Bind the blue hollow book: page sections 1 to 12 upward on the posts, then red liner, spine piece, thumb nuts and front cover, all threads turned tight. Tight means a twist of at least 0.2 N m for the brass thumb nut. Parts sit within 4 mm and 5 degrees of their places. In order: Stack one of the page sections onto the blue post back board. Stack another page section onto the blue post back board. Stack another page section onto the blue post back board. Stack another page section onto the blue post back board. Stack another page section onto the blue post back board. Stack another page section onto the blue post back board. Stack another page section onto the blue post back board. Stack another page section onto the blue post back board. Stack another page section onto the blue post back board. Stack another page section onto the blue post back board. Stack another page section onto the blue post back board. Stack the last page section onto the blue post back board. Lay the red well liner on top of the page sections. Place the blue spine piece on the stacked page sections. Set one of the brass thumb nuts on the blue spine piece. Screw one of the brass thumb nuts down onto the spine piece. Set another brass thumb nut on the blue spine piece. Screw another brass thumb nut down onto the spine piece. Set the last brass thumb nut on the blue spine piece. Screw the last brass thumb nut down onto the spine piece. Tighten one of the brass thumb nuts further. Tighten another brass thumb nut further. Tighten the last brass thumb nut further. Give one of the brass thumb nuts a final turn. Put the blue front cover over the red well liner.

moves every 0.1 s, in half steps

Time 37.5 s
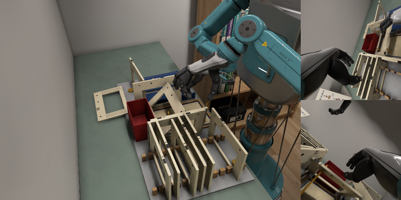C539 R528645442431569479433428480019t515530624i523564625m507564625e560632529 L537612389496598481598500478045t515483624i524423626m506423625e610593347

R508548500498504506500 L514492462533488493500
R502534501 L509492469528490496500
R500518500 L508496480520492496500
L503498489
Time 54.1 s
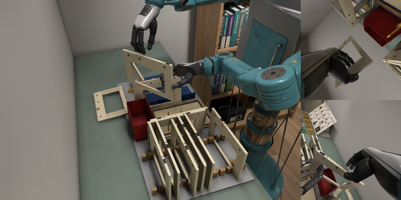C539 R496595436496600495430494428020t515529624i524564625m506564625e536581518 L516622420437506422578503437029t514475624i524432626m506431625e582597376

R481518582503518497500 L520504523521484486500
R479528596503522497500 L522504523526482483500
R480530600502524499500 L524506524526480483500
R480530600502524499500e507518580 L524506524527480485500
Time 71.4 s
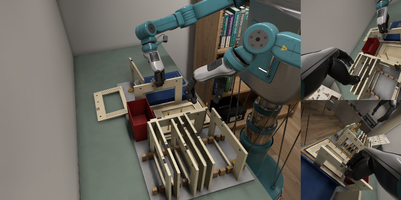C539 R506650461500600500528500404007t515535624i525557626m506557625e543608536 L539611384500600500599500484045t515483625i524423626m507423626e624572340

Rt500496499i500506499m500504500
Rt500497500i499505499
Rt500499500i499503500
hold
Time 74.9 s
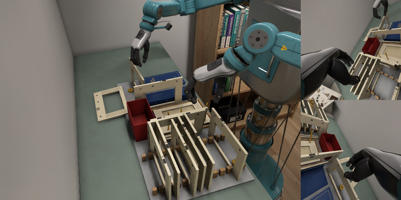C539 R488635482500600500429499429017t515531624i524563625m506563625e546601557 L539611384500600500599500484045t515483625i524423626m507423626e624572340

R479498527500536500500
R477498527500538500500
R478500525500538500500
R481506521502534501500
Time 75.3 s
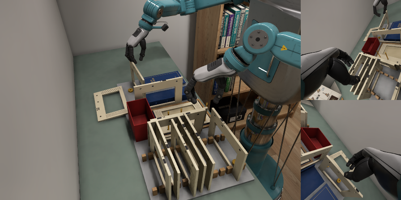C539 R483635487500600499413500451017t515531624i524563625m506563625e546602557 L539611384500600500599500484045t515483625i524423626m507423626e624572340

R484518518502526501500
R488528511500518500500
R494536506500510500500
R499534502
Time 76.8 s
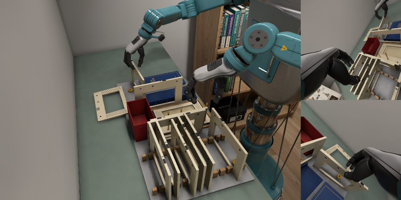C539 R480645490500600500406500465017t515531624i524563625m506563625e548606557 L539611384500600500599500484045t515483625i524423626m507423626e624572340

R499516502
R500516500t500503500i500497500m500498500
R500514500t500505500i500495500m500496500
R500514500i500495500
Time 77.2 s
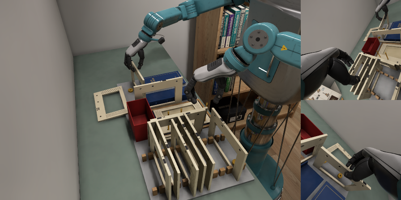C539 R480649491500600500406500465013t515533624i524561626m506561625e548607557 L539611384500600500599500484045t515483625i524423626m507423626e624572340

Rt500504500i500494500m500496500
R500504500t500504500i500494500m500496500
Rt500504500i500494500m500496500
Rt500499500i500500499m500496500
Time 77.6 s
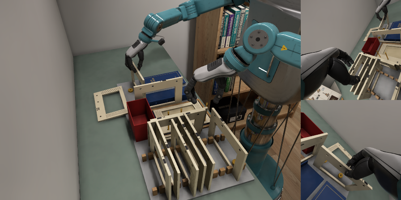C539 R480650491500600500406500465005t515536625i524556626m506557625e549608557 L539611384500600500599500484045t515483625i524423626m507423626e624572340

Rt500502499i499499499m501500500
Rt501510497i498494498m500498499
Rt502517494i498490497m500496497
Rt502521493i498488496m499492496
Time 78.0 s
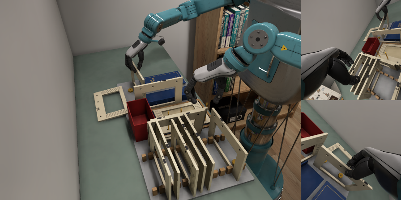C539 R480650491500600500406500465004t515537624i524555626m506556625e549608557 L539611384500600500599500484045t515483625i524423626m507423626e624572340

R500496500
R500488500t502519493
R500472500
R500454500e490476505
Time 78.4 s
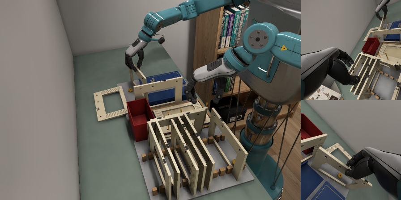C539 R480647491500600500406500465003t514538625i525554626m506556625e548607557 L539611384500600500599500484045t515483625i524423626m507423626e624572340

R501434498
R500416500
R500406500
R500402500
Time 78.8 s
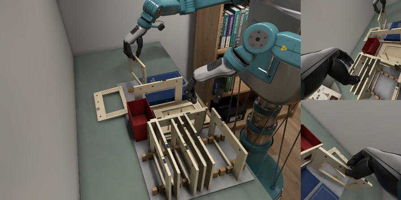C539 R480631491500600500406500465002t514538625i525554626m506556625e545600557 L539611384500600500599500484045t515483625i524423626m507423626e624572340

R500402500
R500402500
R500402500500498500500
R502408499500496500500
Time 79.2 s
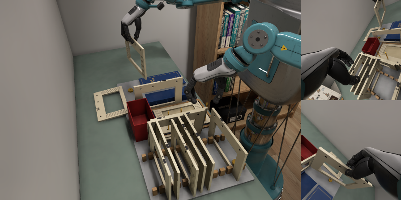C539 R480610491500600500407500464002t514538625i525554626m506556625e542591554 L539611384500600500599500484045t515483625i524423626m507423626e624572340

R507430498500490500500
R511456499500482500500
R513480498500472500500e503488511 L500500506496504501500
R518494497500464500500 L500502515491508501500
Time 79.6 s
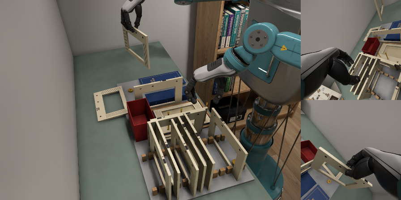C539 R483600490499600500412499452002t514538625i525554626m506556625e541586554 L539611384500600499599500483045t515483625i524423626m507423626e623572340

R520500498500462500500 L500504527486514504500
R520502498500462500500 L499506537480520504500
R520502498500462500500t504519493 L501506544475524505500e469488512
R520502498501462498500 L500506548475526507500
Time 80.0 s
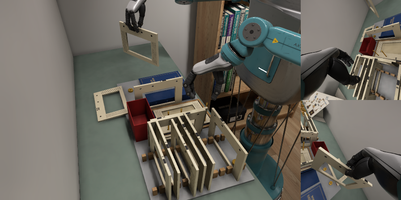C539 R487600490499600500429499430002t514538625i525554626m506556625e542587557 L539612391496599486595500470045t515483625i524423626m507423626e618571342

R520500496501462498500 L502506549476528509500
R520500496500462500500 L502508547476528511500
R520500496500462500500 L502508547476528511500
R522500496500462500500 L502508547477526514500
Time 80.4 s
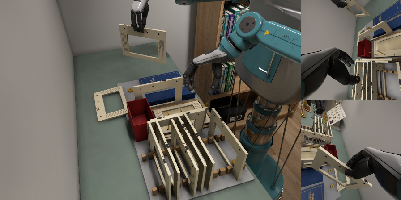C539 R491600489499600500451500413003t515538625i525554626m506556625e542588557 L539613400483594470587500451045t515483625i524423626m507423626e612570345

R522502496501462498500 L502508547477526514500
R520502498501462498500 L502508547479528514500
R520500498500462500500 L501508546478528516500
R520500496498462499500 L503508545480526519500e474500515
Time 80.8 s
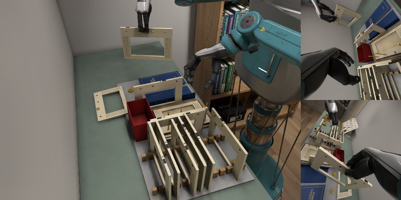C539 R495600488500600500475500403003t515538625i525554626m506556625e542588555 L539614409468587461577500437045t515483625i524423626m507423626e606571348

R520502496500462500500 L504510543482526519500
R520500496500462500500 L504508543482528519500
R520500496500462500500 L503510545482528519500
R520500498501462498500 L503510545483526520500
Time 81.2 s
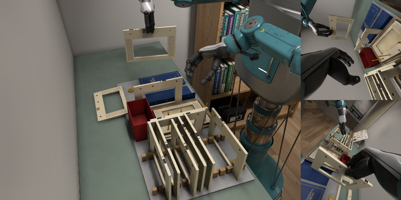C539 R499601487500600500503500400003t515538625i525554626m506556625e540588552 L539616418448574458563500423045t515483625i524423626m507423626e601572351

R520500498501462498500 L504510543485526521500
R520500496500462500500 L502510540487528523500
R520502496500462500500 L502510540489528524500
R522502496502462501500e495490484 L504510543489528524500
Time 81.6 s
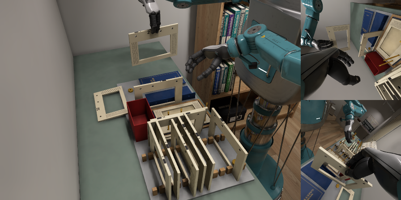C539 R504601486500600499534499406003t515538625i525554626m506556625e539588548 L539617428427558464545500411045t515483625i524423626m507423626e597577354

R522500496502462501500e497480491 L502510542488528526500
R520500498500462500500e495472494 L502510540490528526500
R520500498500462500500e495470494 L502510540492526525500
R520500498500464500500e494470492 L502512540494526525500
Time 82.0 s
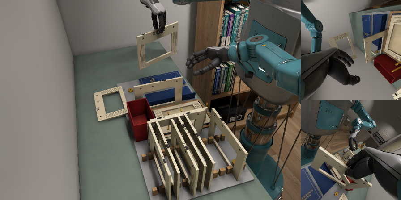C539 R509601486500600500559500419003t515538625i525554626m506556625e538583546 L539619438412541476526500403045t515483625i524423626m507423626e595583356

R520500496500464500500e495468490 L500512540494528527500
R520500496501462498500e497468489 L500512540496528528500
R520500496501462498500e498470487 L500510540498528527500
R520500496500462500500e496472484 L498510539498528527500
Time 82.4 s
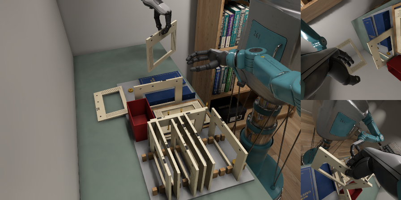C539 R513602485500600500579500439003t515538625i525554626m506556625e537576544 L538620447403522494506500400045t515483625i524423626m507423626e596591357

R520500498500462500500t504519493m499491496e500472487 L497508539500526527500
R520502498500462500500e498470485 L495510538501526525500
R520502496500462500500e499474483 L475508534502522521500
R520500496500462500500e498478480 L454506528502516515500
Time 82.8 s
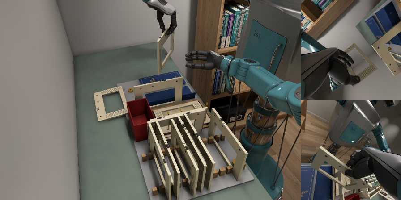C539 R517602484500600500593500463002t515538625i525554626m506556625e537570541 L536622456401503512488500401045t515483625i524423626m507423626e597599359

R518500497500468500500e500480485 L444504519
R515500498500474500500e501478490 L448502511
R511500499500482500500e499482489 L469498507
R506500500500490500500e498492493 L489502503500500500500
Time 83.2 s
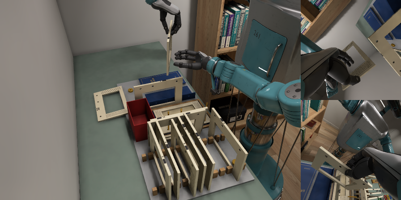C539 R520602484500600500598500483002t515538625i525554626m506556625e537566538 L526622459401501515485500401045t515483625i524423626m507423626e593600363

R502498499500496500500e501494498
hold
L502498501
hold
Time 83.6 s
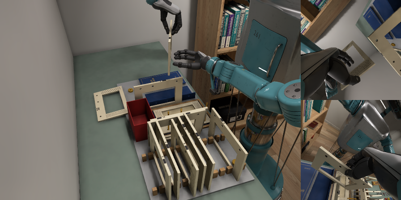C539 R521602484500600500599500485002t515538625i525554626m506556625e537566538 L526622459401500515485500401045t515483625i524423626m507423626e593600363

hold
hold
hold
L494500500
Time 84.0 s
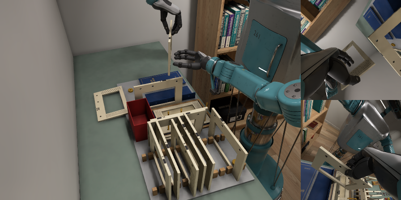C539 R521602484500600500599500484002t515538625i525554626m506556625e537566538 L526622459401500515485500401045t515483625i524423626m507423626e593600363

L487500502499498502500
L477498506501494502500
L471498506501492502500e482498518
L475500505499494502500
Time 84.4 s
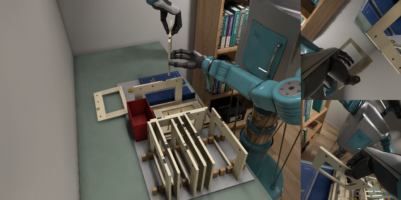C539 R521602484500600500599500484002t515538625i525554626m506556625e537566538 L521622460401498511489500401045t515483625i524423626m507423626e591601365

L484500504499496502500
L494500500500498500500
hold
hold
Lt500497500i500503500m500504500
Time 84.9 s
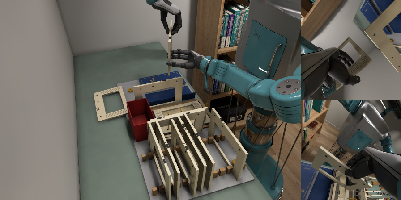C539 R521602484500600500599500484002t515538625i525554626m506556625e537566538 L519622460401498510490500401045t515483625i524423626m507423626e590600367

Lt500491500i500509500m500509500
Lt500488500i500513500m500513500
Lt500488500i500513500m500513500
Lt500498499i500501499m500502499
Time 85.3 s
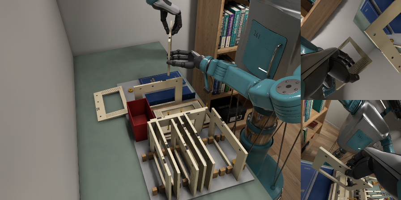C539 R521602483500600500599500484002t515537625i525554626m505556625e537566538 L519622460401498510490500401030t515478626i524433627m507433627e590600367

L500500500t501489497i499502498m499503497
Lt502482494i499505497m499506495
Lt502481495i499508498m499508497
Lt502482495i499510498m500510497
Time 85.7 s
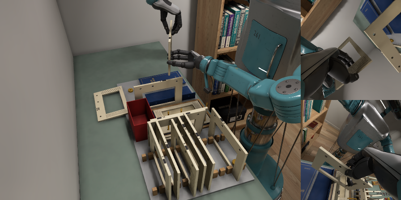C539 R521602484500600500599500484002t515537625i525554626m505556625e537566538 L519622460401498510490500401029t516475624i524431625m506431625e590600367

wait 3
R500500500t502510497i498494498m500495498
Rt499500500i500499500m500499500
Rt500499500i500501500m500501500
Rt500499500i500502500m500502500
Rt500499500i500503500m500503500
Rt500498500i500503500m500503500
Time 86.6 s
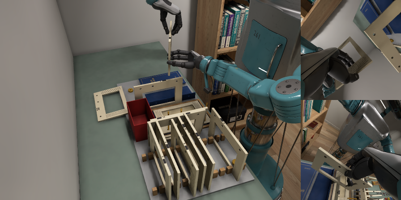C539 R521602484500600500599500484008t514535625i525557626m506558626e537566538 L519622460401498510490500401029t515475624i524432625m507431625e590600367

Rt501493499i500509499m500507499
Rt501494499i499507499m500505499
Rm501503500
Rt500499500
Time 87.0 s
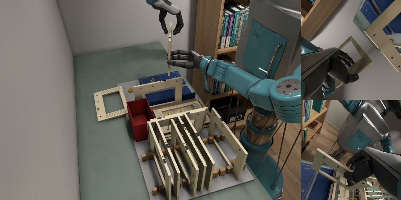C539 R521602484500600500599500484020t515529624i524564625m506564625e537566538 L519622460401498510490500401029t514475624i524432625m507431626e590600367

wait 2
R500498500
R500496500
R500482500
R500462500 L500500500501498498500
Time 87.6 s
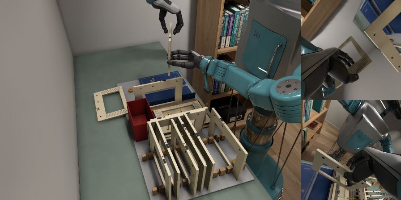C539 R521601484500600500599500484020t515529624i524565625m507564625e537565538 L519622460401498510490500401029t514475624i524432625m507431626e590600367

R499458502500504500500 L502500501501494496500
R498470501500512500500 L506500500500490492500
R494488505500522500500 L512502502500482485500t504482495
R494502506500532500500 L515502500501476482500
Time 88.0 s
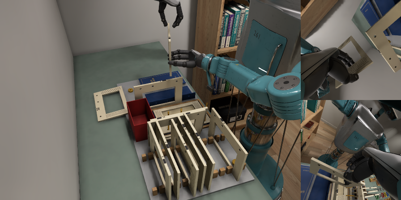C539 R520594484500600500597500476020t515529624i524565625m507564625e538563538 L520622460400504502498500400029t514476624i524432625m507431626e587598368

R493508508500536500500e506500535 L516504501503472478500e486494510
R493510508500538500500e507500538 L516504501503470476500e476490530
R491510508500538500500e507502538 L518504501505470476500e472490536
R491512508500538500500 L516504501505470478500
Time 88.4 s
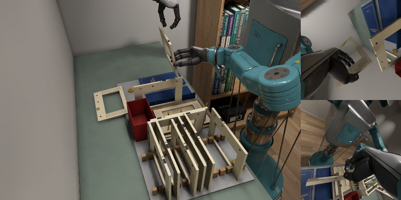C539 R518596486500600500587500450020t515529624i524565625m507564625e539563546 L524624459404521482519500402029t515476624i524432625m507431626e583596374

R491510508500538500500 L516504501507470477500
R491510508500538500500 L517504499509470478500
R493510508498538499500 L517504499511470478500
R493510508498538499500 L515504498510470480500
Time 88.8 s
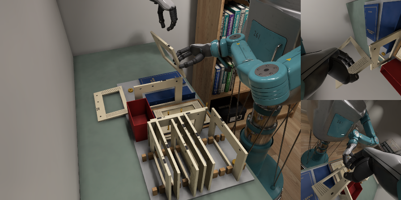C539 R517598487500600500569500428020t515529624i524565625m507564625e541565554 L528626458415538463540501408029t515475624i524432625m507431626e579598382

R491510508500538500500 L513504500512470481500
R491510508500536500500e517498534 L513504500514470481500
R493510508500536500500 L513504498514470481500
R493510508499538502500 L516504496516470482500
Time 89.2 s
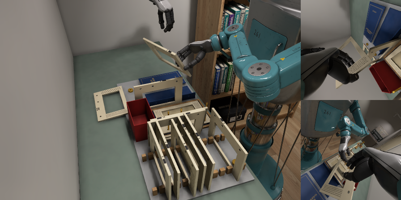C539 R515600489500600500547500412020t515529624i524565625m507564625e545565562 L532627457431553450559501419029t515475624i524432625m507431626e578601389

R491512508500538500500 L516506496516472482500
R491508508500538500500 L511504497517472484500t504482495m499511496
R491508508500538500500 L513504498517470486500e494516525
R494510506498538499500e520498529 L514504496519470487500
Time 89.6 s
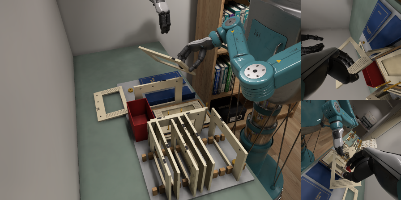C539 R513603491500600500520500402020t515529624i524565625m507564625e548566568 L535629456451567445575502434029t516475624i524432625m507431626e578605395

R492510506498538499500 L514504496519470487500
R491508508499538502500 L514504494521470487500
R493510508500538500500 L514504494520472489500
R493510508500538500500 L514506494521472492500
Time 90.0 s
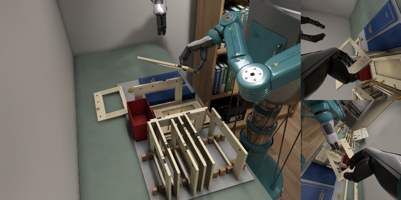C539 R512605492500600500492500400020t515529624i524565625m507564625e552566574 L539630455470579447588502452029t516475624i524432626m507432626e578610399

R491510508500538500500 L512506493521470492500e505508506
R492510506500536500500 L512506493521470494500e492480491
R491510508500536500500 L514504494523472494500e486462485
R493510508500538500500 L515506492523472494500e487462481
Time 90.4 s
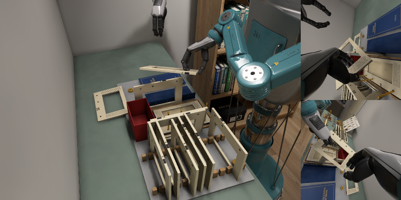C539 R510607494500600500465500406020t515529624i524565625m507564625e555565577 L543632454485589456596503472029t517475624i524432626m507432626e578608398

R493508508499538502500 L515504492524470497500e491468483
R492510506500538500500 L517506493523470499500e495476482
R492510506500538500500 L517506493523470499500e497484482
R492510506500538500500 L516506490523472499500e501488482
